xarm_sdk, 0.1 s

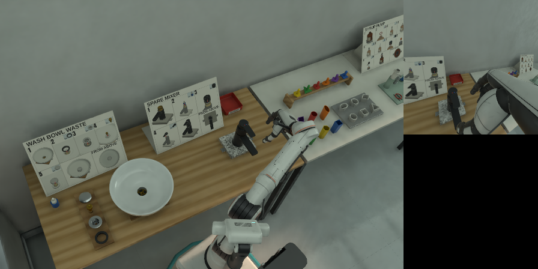R 328 -435 311, 32 23 -92, 62 -79 2, 58, tips 22 12 177, 22 121 178, 9 62 106, -14 57 94, -30 56 85. Base. Camera -216 595 1752, 40 -43 -81, -62 -78 11
arm.set_servo_cartesian([327.8, -434.9, 311.3, 178.6, -23.1, 38.8])
arm.set_gripper_position(364)
arm.move_thumb(21.6, 11.7, 177.2)
arm.move_index(21.6, 120.9, 178.2)
arm.move_middle(8.6, 61.9, 105.7)
arm.move_ring(-14.0, 57.0, 93.7)
arm.move_little(-30.5, 55.7, 84.6)
base.move(0.0, 0.0, 0.0)

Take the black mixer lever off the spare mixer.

arm.set_servo_cartesian([363.2, -438.1, 297.1, 176.8, -26.2, 30.8])
arm.set_gripper_position(366)
arm.move_thumb(21.7, 11.5, 177.2)
arm.move_index(21.6, 121.0, 178.2)
arm.move_middle(8.6, 61.9, 106.0)
arm.move_ring(-14.1, 57.0, 93.8)
arm.move_little(-30.2, 55.7, 84.7)
base.move(0.0, -0.2, 0.0)
